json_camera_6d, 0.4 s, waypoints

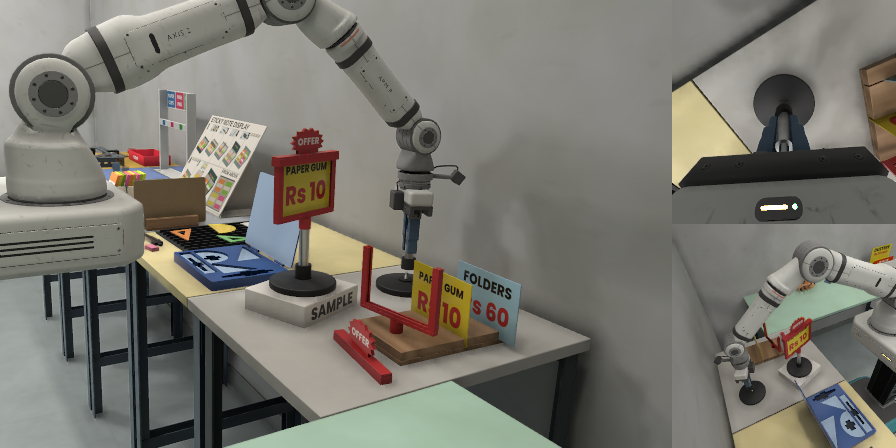R 150 44 1295, -5 97 23, 18 23 -96, 17. Base. Camera 423, 4 -97 -23
{"arm": {"position": [0.150, 0.044, 1.295], "rotation": [0.982, 0.006, 0.188, 0.181, 0.231, -0.956], "gripper": 0.017}, "base": [0.000, 0.000, 0.000]}

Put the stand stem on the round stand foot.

{"arm": {"position": [0.148, 0.051, 1.296], "rotation": [0.981, 0.005, 0.195, 0.189, 0.231, -0.955], "gripper": 0.000}, "base": [0.000, 0.000, 0.000]}
